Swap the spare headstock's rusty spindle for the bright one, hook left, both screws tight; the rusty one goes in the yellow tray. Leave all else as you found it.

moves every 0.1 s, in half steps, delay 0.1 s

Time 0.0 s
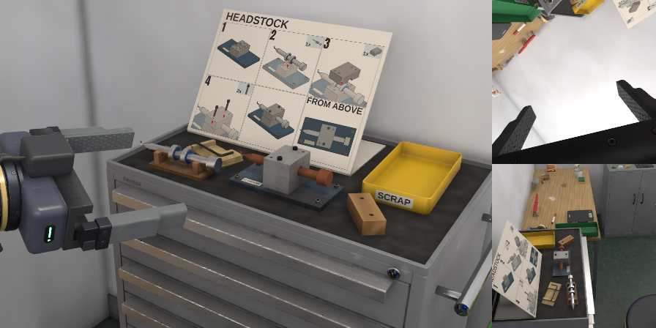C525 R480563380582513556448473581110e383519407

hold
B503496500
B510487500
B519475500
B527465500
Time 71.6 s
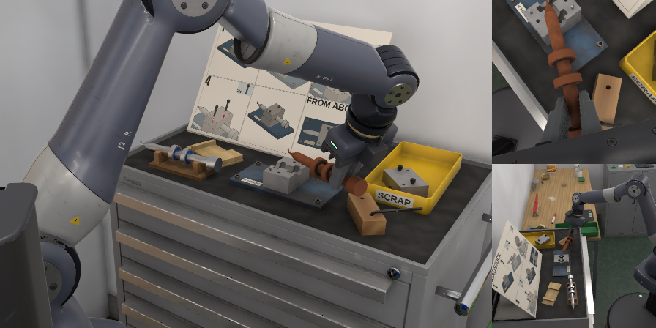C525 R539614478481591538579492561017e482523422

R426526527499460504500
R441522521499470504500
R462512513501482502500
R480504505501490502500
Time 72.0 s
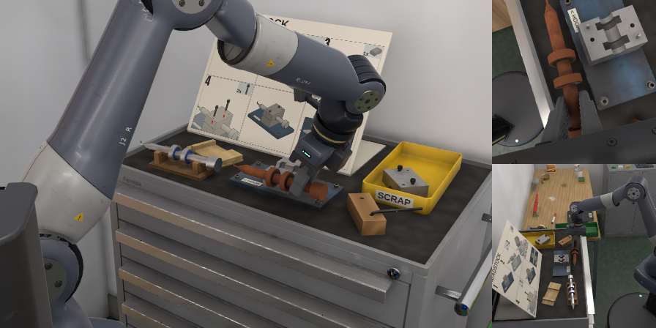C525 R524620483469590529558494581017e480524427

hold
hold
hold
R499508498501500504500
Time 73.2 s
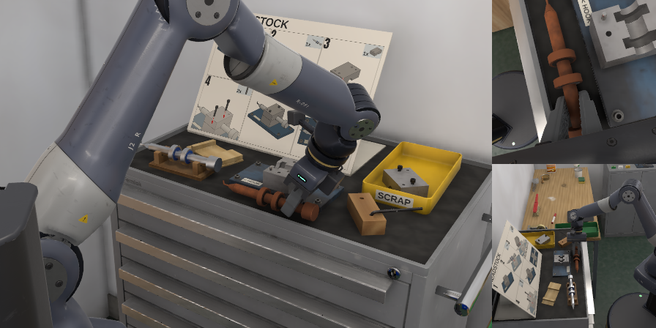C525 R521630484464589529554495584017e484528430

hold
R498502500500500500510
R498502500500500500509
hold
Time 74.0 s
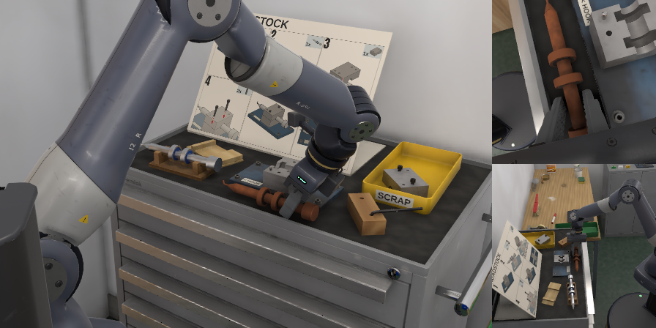C525 R521630484464588529554495584026e484528430

R508468492
R506456493498506500500
R498454500497516497500
R487460511497532495500
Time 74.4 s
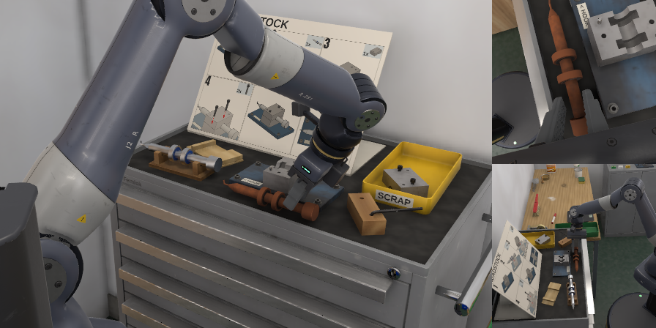C525 R523623483465589530557495582026e480524427

R474474523493554494500
R464486530489568493500
R457492535489576495500
R457494535488576497500
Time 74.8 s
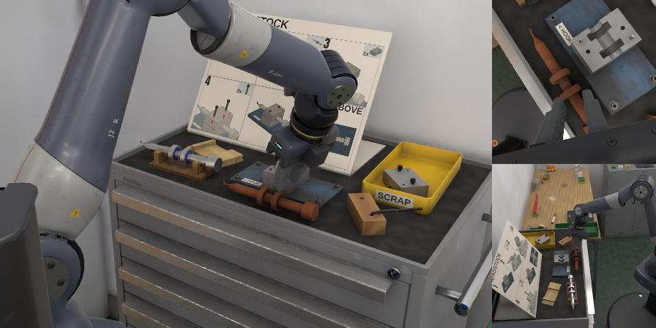C525 R517618488484593534586496551026e467517425

R456494537486578499500
R458494537485578501500
R458494537485578503500
R456494537486576507500
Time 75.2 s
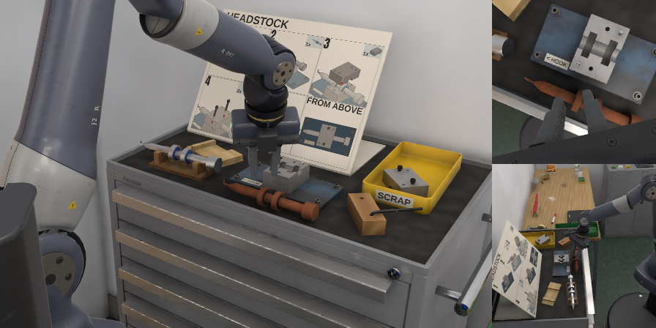C525 R508617496504596526600497495026e458515427

R456496537487578509500
R458496537487580511500
R459496535489578512500
R458496537490578514500
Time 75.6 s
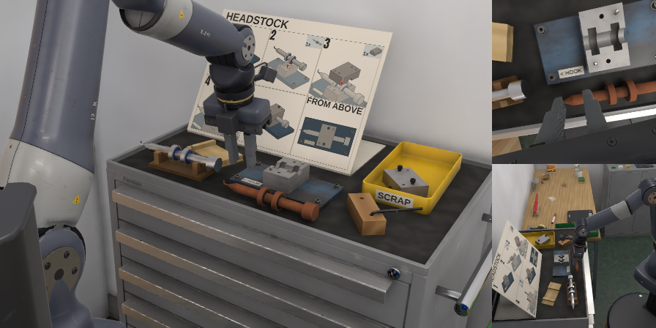C525 R499616504510599511581498441026e455517435

R457496535492578517500
R459496535494580517500
R459494535496580517500
R459494535498578518500
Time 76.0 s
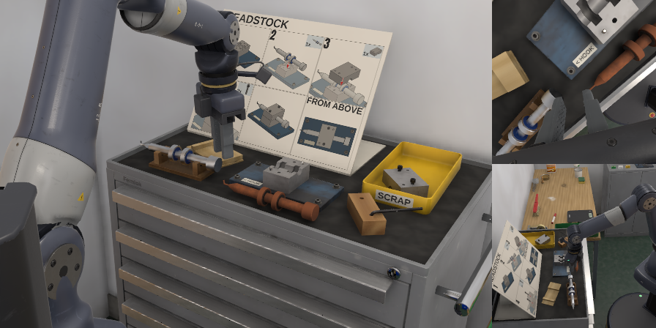C525 R491616511505600501541499409026e456520441

R457494535500578518500
R459494535502576519500
R461496534504572517500
R466496529505564514500
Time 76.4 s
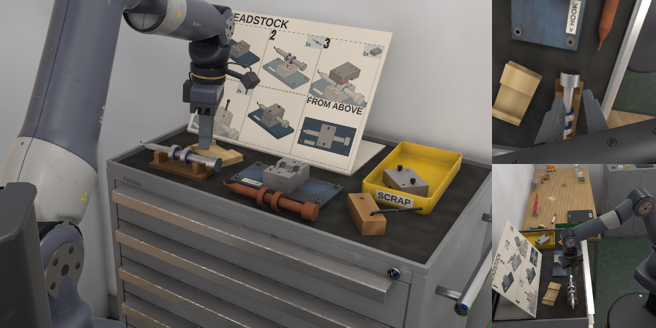C525 R481614521491600501477499403026e456524447

R477496519506546510500
R487496509505526505500
R495498503501510502500
R498498500
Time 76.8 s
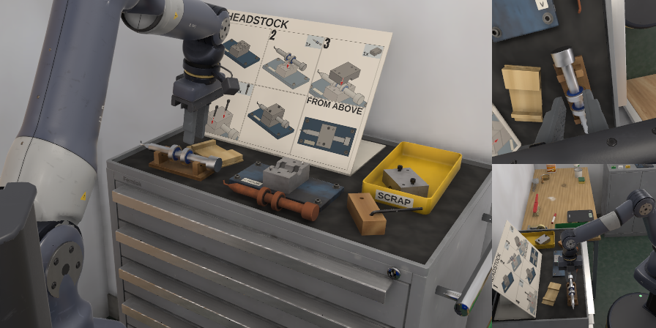C525 R477614524487599508449500414026e455523447

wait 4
R500500498
hold
hold
hold
R503508497
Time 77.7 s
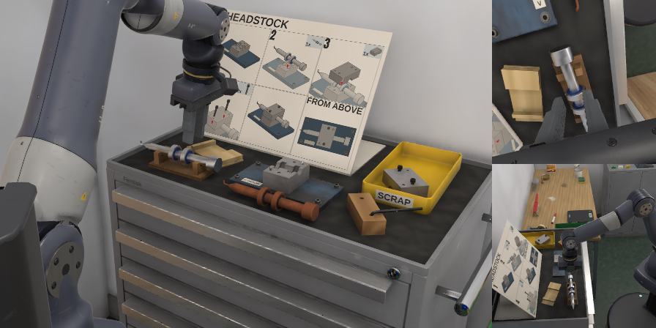C525 R477614525487599508449500414026e455523447

R505518497
R505526497500498500500
R502528499
R500524500
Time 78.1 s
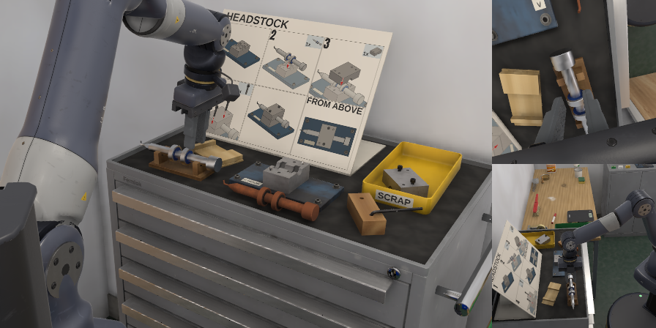C525 R478619524487599507450500414026e456525449

R498518500
R496518499
R498518500
R498514500
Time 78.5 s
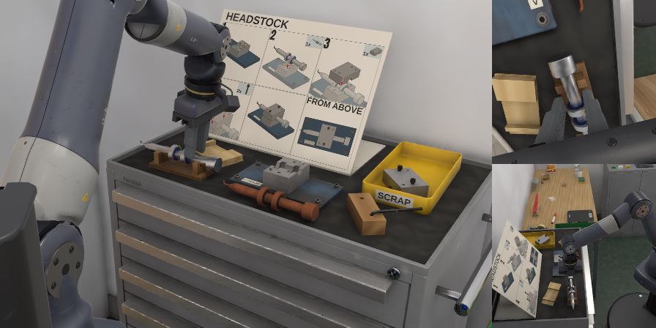C525 R477623524487599507450500413026e456526450

R498508500
hold
R500500498
hold
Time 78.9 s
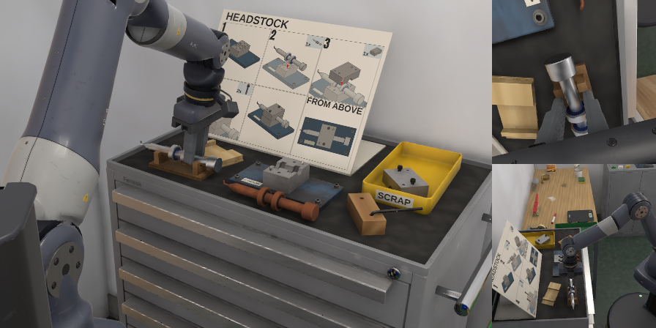C525 R477625525487599507450500413026e456526451

hold
R500498498500500500475
hold
hold
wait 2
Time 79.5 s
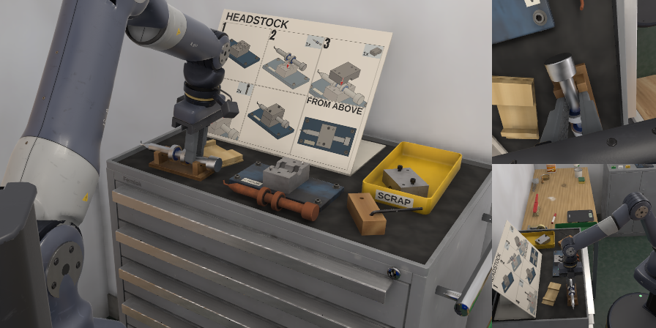C525 R477625525487599507450500413017e456526451

hold
R500496498
R500492498
R500480498
R500470498
R510464494
R523464489
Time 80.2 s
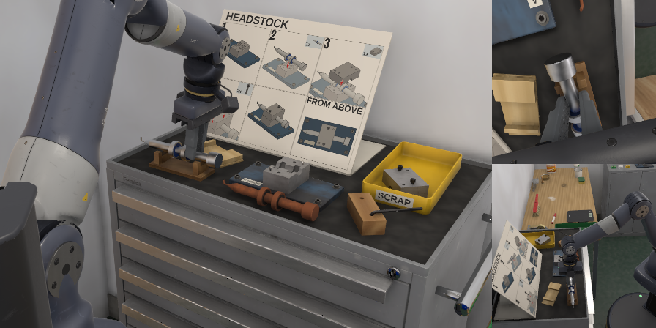C525 R477622525487599507450500413017e456525450

R548472481502502500500
R568484473
R582492466500502500500
R585494465500502500500
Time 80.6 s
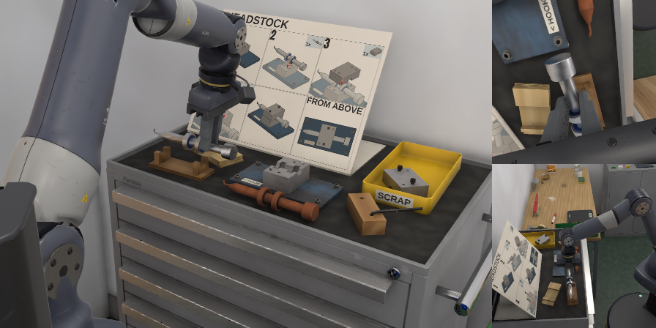C525 R489617520487599508449500414017e461525446

R584496467500504500500
R587494465
R584496467500502500500
R584496467
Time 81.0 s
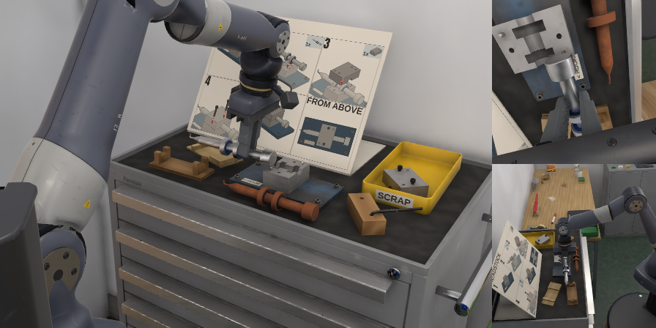C525 R505617513487599508447500415017e467526445

R582496466500502500500
R575494469500504500500
R557494477
R537496484
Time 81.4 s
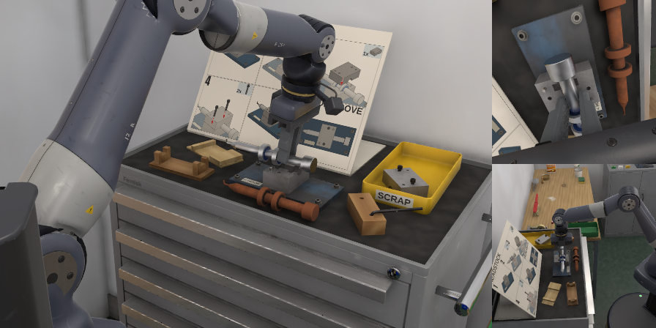C525 R525616506487599508446499416017e477530443

R516496492
hold
hold
hold
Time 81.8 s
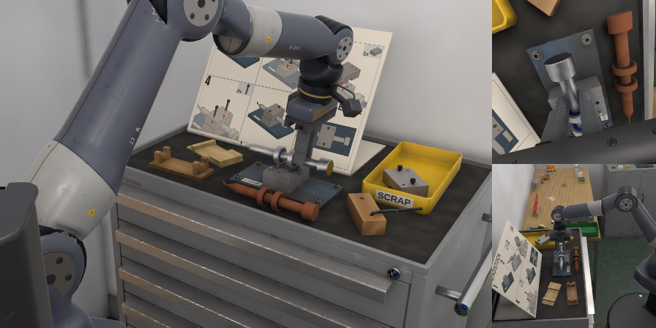C525 R528616504487599508446499416017e479531443

hold
hold
R496496499
hold
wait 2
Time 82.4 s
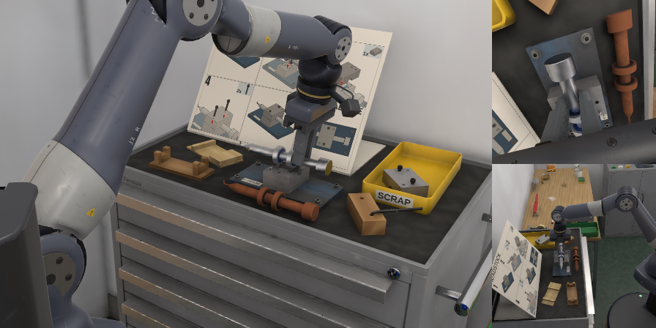C525 R528617505487599508446500416017e478531443

R500498498502500500500
R503500497
R503500495
R501502496
R500502498
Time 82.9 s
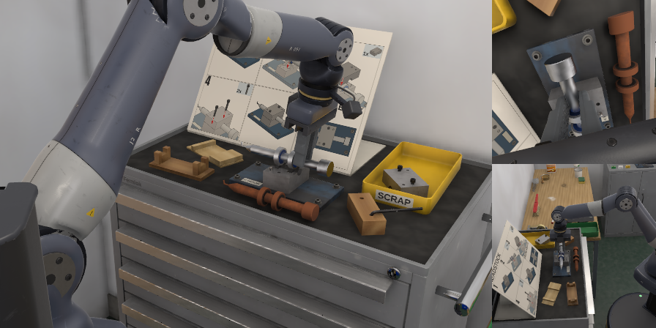C525 R528617504487599509446500416017e479531443

R499504498
hold
R496498499
hold
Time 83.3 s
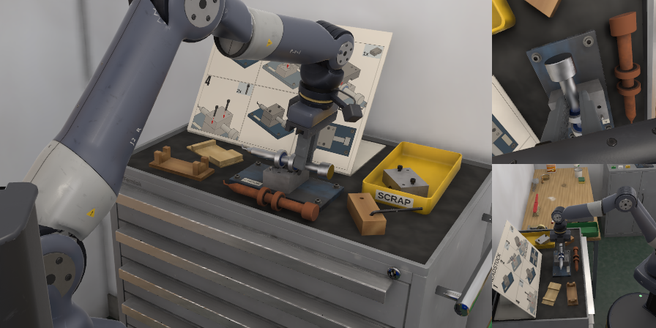C525 R529618504487599509445500416017e479531443

R496500499
R496502499
R499500498
R500498498
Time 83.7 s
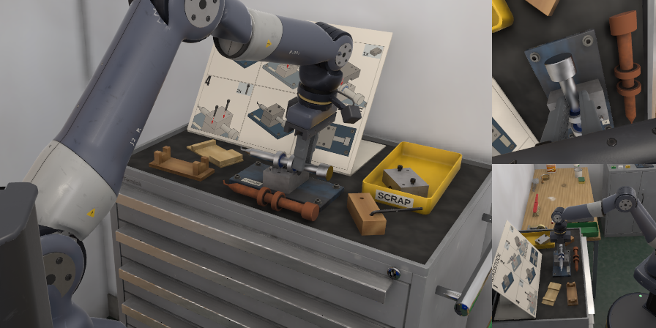C525 R528619504487599508446500416017e479531443

R500496498
hold
hold
R499498498
R499500498
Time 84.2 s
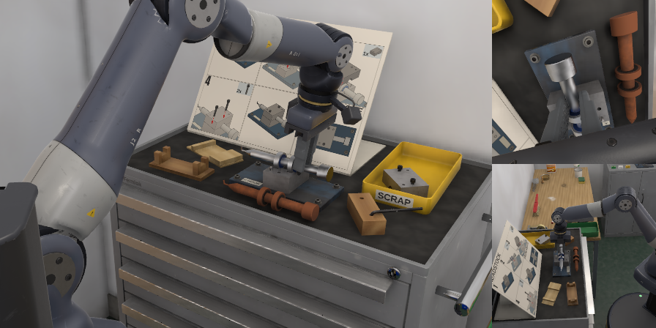C525 R528620504487599508446500416017e479531443

R498502500
R498504500
R499502498
R499504498502500500510
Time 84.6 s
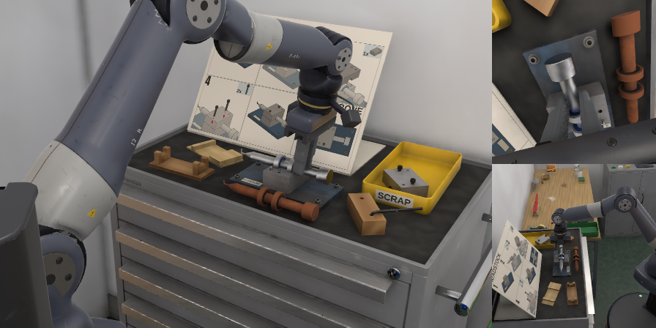C525 R528621504487599508446500416017e479532443

R499500498502500500509
R499500498
hold
hold
hold
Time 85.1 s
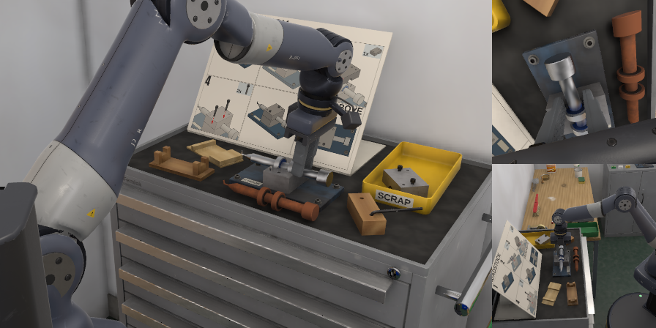C525 R528621504487599509446500416026e480532443

hold
R499494498
R500488498
R503476497
R507468496499496498500
R515468496498482493500
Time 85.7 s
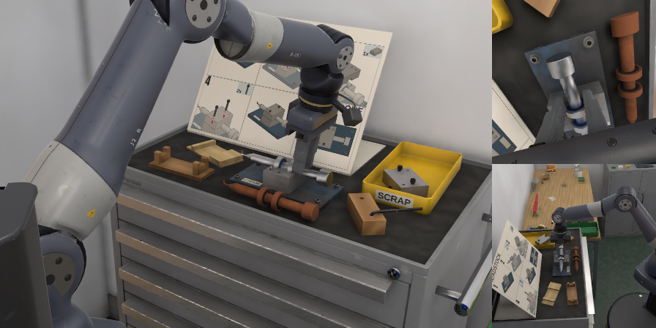C525 R529619504487599509446500416026e479531443

R526476496494466490500
R536486496494450484500
R545494501495438480540
R548498499495432476540
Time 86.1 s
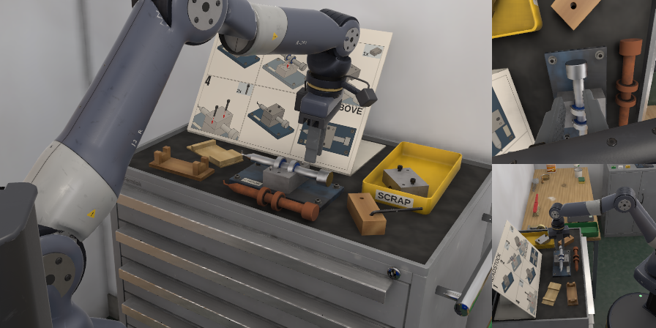C525 R536614503494600503473501404026e481533445

R549498500498430475540
R549496500502430474540
R552498498504430474534
R552496498508430475500
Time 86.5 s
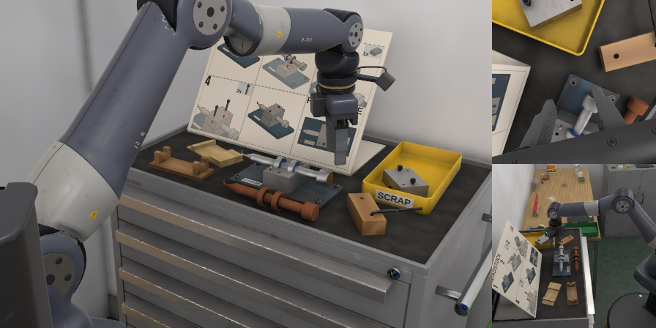C525 R547614504510599504526501403059e482533444

R552496498510430478500
R550498498511430480500
R552498498515428481500
R550498498518430484500
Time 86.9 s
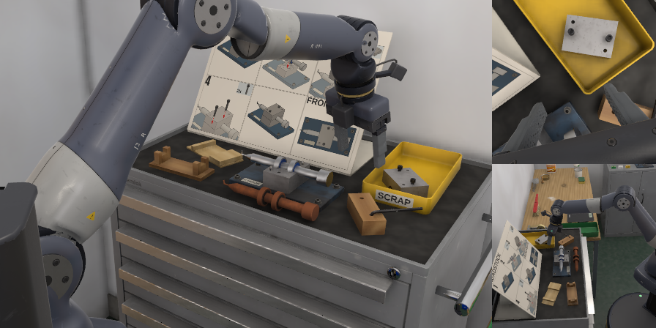C525 R557614503518597518567501426079e484533440

R550498498518430486500
R552500498519428488500
R549502500521430491500
R548514499522432495500
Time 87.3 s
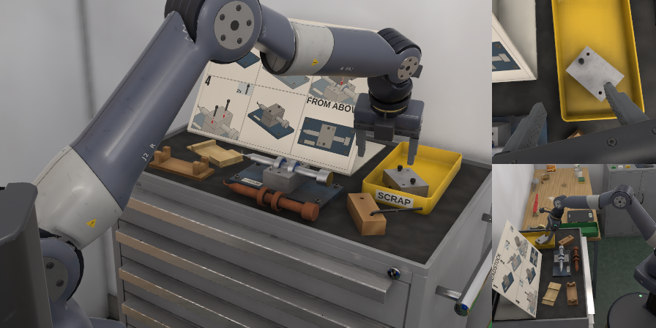C525 R570614503509590543597501478079e496540435

R544524498519438496500
R533526498515452499500
R518520500510470500500
R506512499506486499500
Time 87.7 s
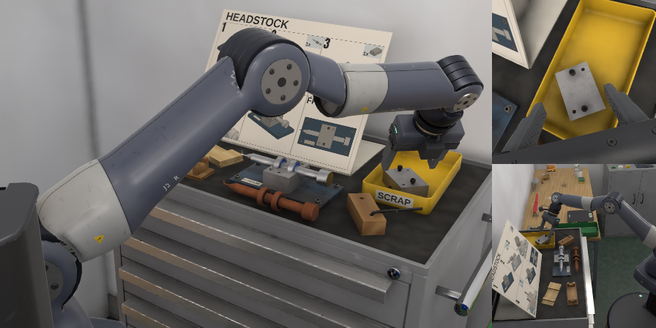C525 R578618503491584554599501516079e507554435

hold
R498498500
hold
R498500501
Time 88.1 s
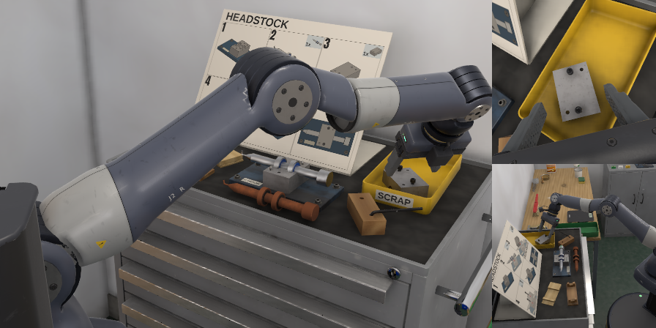C525 R579620503488582556598500522079e510558435

R497506505
R498514510
R496520516
R496524517
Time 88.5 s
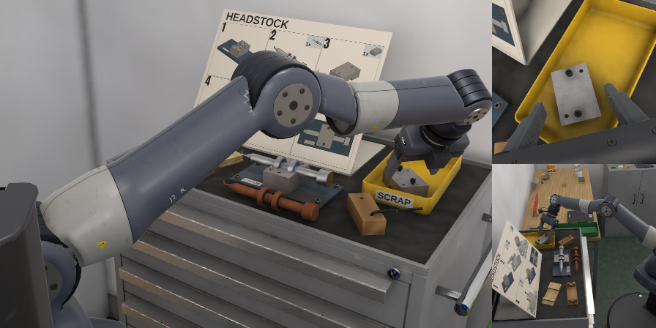C525 R579623505488582555598500522079e510560437

R494524515500502500500
R495520513
R496512509
R497508505
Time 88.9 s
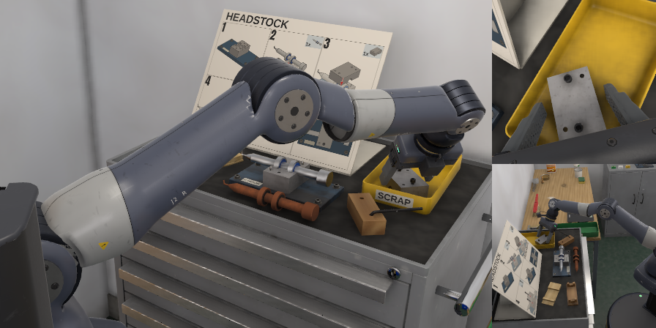C525 R578627508488582555598500521079e511562438

R497504503
R498500501
hold
R499498498500500500460
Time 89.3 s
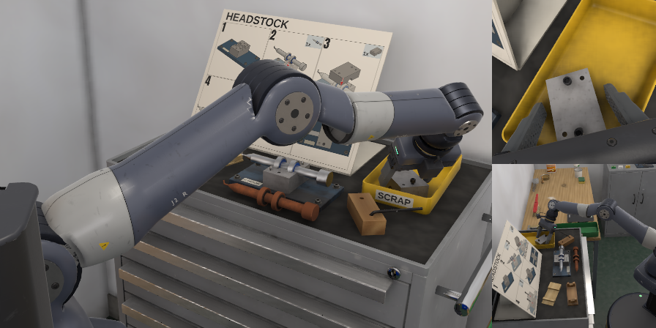C525 R578628509488582555598500521079e511563439

R499498498500500500460
R498498500500500500460
R496498499500500500460
R496498499500500500460
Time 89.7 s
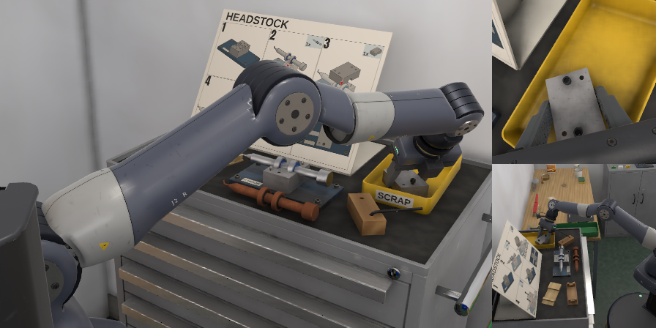C525 R578628509488582555598500521056e511563439

R498498500500500500490
R498498500500500500490
R498498500500500500490
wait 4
R498490500
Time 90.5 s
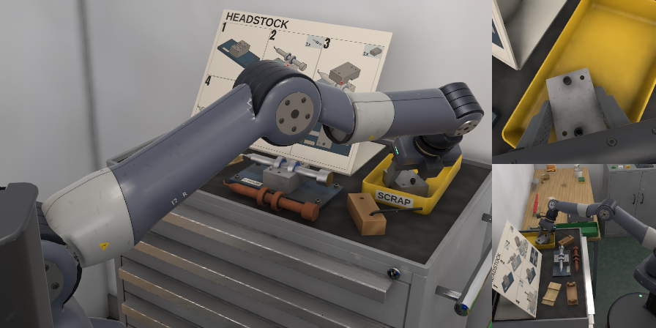C525 R578628509488582555598500521056e511563439

R496478499
R496462499
R494450499
R482444498
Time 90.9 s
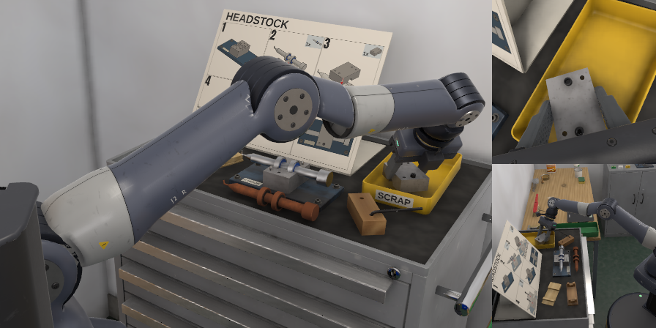C525 R578622509488582555598500521056e510561438

R466444498
R445452499500502500500
R430462500500506500500
R418472501500518500500
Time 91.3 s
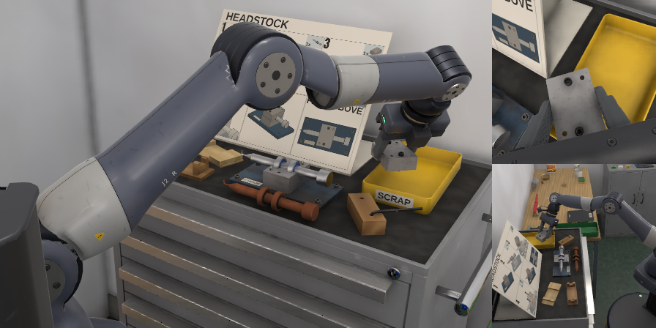C525 R569613509489582555598500520056e504550437

R409480501500532500500
R406488498500542500500
R404494497501548502500
R404498497501550502500
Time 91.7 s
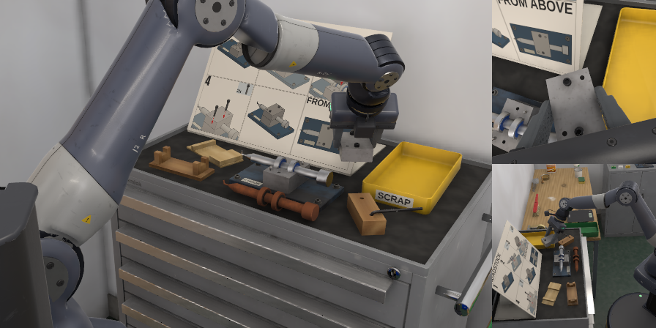C525 R547610510506582557599500489056e480526432

R403498499500550502500
R409498501500548502500
R416498500501544502500
R436498501501534502500
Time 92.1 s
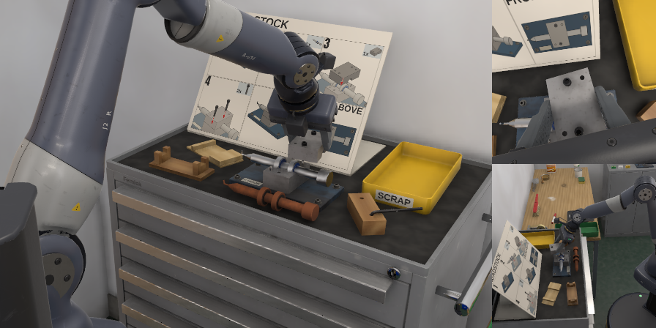C525 R530610510524583551591500458056e466518429

R459498500501522502500
R482498500502510500500
hold
R498496500
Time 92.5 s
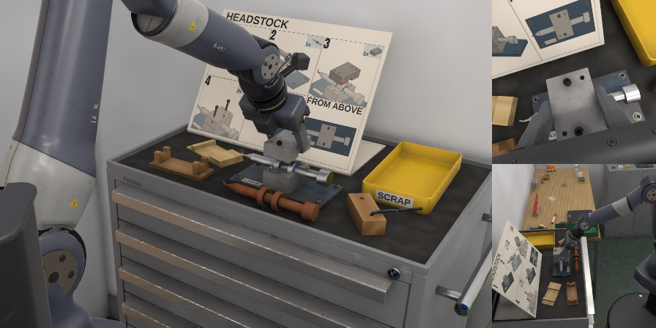C525 R523610510531582548584500446056e459515427

hold
R500498500
R500506498
R500512498500502498500
R500514498
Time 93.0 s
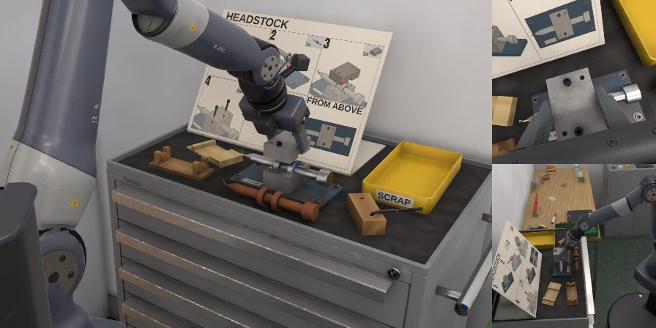C525 R523611510531582548584500445056e459515427

R500514498
R500510498
R500506500
R498502500
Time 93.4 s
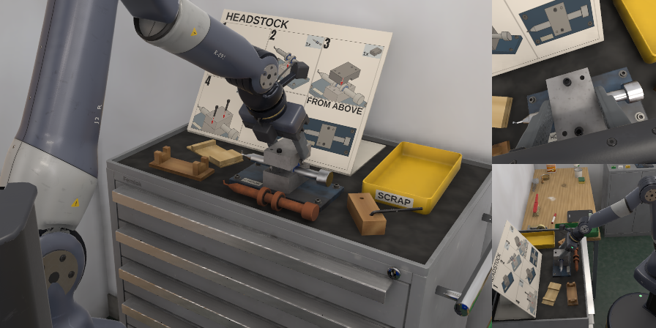C525 R523614510532582548583499445056e460516429

hold
R496498499
R496500501
R498502500
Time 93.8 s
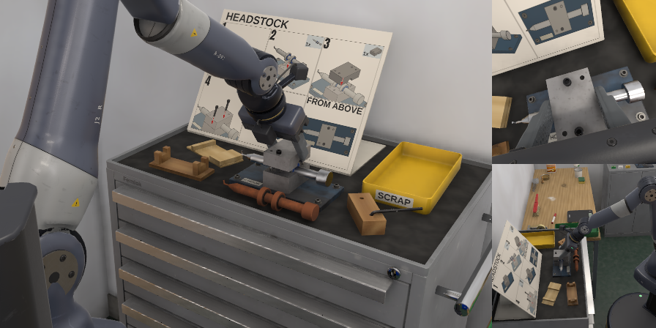C525 R523615510532582548583499445056e460516429

hold
R500500498
hold
hold
R498498500
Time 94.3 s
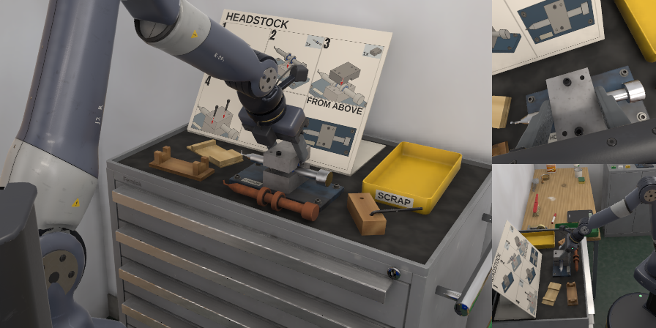C525 R523615510532582548584499445056e460516429

hold
R499502498
R499504498
R500506500
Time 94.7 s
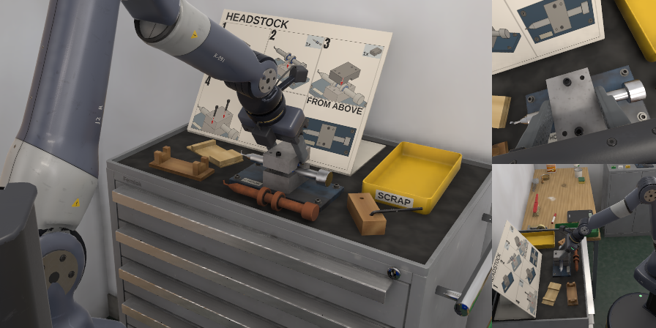C525 R523616510532582548584499445056e460517430

R500508500
R498508500
R498508500
hold
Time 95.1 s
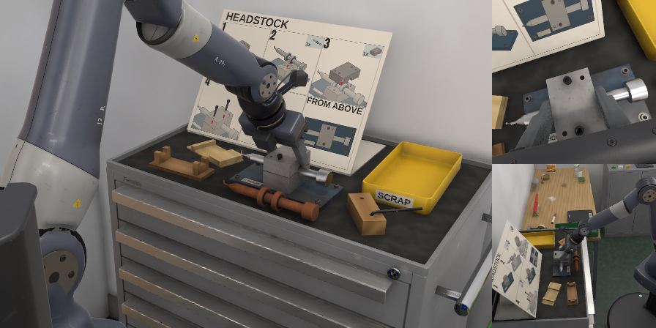C525 R523618510532582548584499445056e461517431

hold
R498502500500500500517
hold
R498502500502500500500
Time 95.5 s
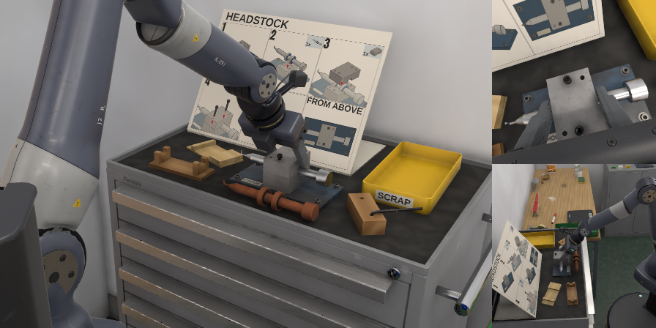C525 R523618510532582547584499445063e461517431

hold
hold
hold
R500494498
R499484498
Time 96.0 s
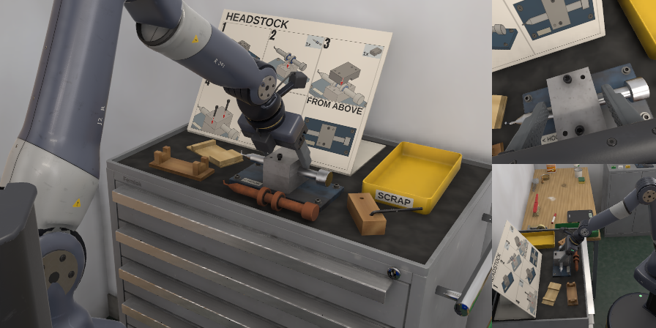C525 R522618510532582548584499445073e461517431

R494472492500496500500
R489464485498490500500
R483468475496476499500
R475482465494456499500
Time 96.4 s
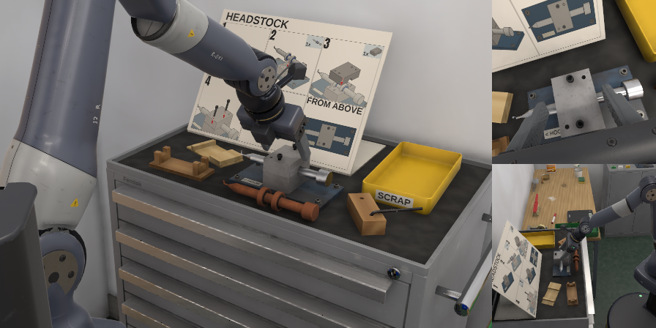C525 R521612508529582549587499450073e458514425

R477494457492440498460
R487506454491430496460
R501516453491424496460
R513524456490422498465
